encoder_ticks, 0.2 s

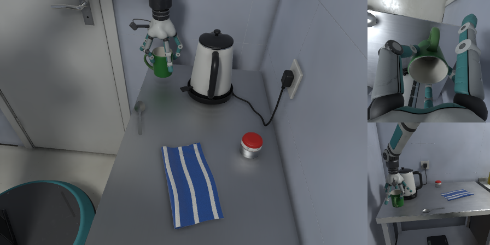R joints 6 68 61 0 51 -6, 740 -73 110, 0 0 -100, 100 -1 0, 72, tips 0 -43 145, 95 -31 143, 25 35 146, -27 36 146, -95 -31 143. Torso joints 826. Camera 243 -781 608, 47 53 -70, 77 -64 3
2118,2826,2737,2048,2628,1981,72,0,-43,145,95,-31,143,25,35,146,-27,36,146,-95,-31,143,826

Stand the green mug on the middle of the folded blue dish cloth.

2118,2825,2735,2048,2631,1982,57,0,-21,137,100,-32,140,14,20,140,-14,19,140,-100,-33,139,826
